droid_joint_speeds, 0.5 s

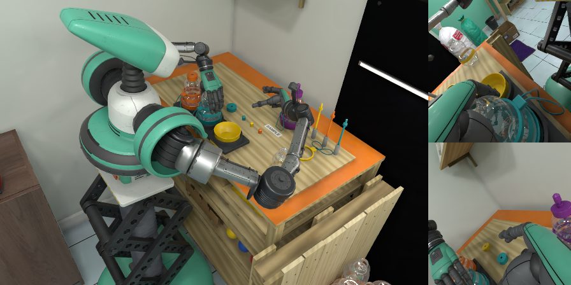R joints 65 49 -60 90 135 -50 10, 508 -44 1080, -46 82 -33, 87 49 0, 96, tips 15 -13 123, 24 105 125, 7 106 125, -10 41 66, -21 39 59. L joints 74 62 -70 111 113 -74 -56, 397 147 982, -2 0 -100, 18 98 -1, 96, tips 15 8 124, 21 -103 125, 4 -103 125, -13 -102 122, -27 -99 105. Torso joints 279. Base. Camera -295 -858 1848, 44 61 -66, 82 -57 2

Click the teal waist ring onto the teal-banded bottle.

[0.00, 0.00, 0.00, 0.00, 0.00, 0.00, 0.00, 0.00, 0.000, 0.000, 0.000, 0.000, 0.000, 0.000, 0.000, 0.000, 0.000, 0.000, 0.000, 0.000, 0.000, 0.000, 0.000, 0.03, 0.00, 0.03, 0.00, 0.02, -0.02, 0.02, 0.00, 0.000, 0.000, 0.000, 0.000, 0.000, 0.000, 0.000, 0.000, 0.000, 0.000, 0.000, 0.000, -0.002, -0.002, -0.002, 0.000, 0.000, 0.000, 0.000]
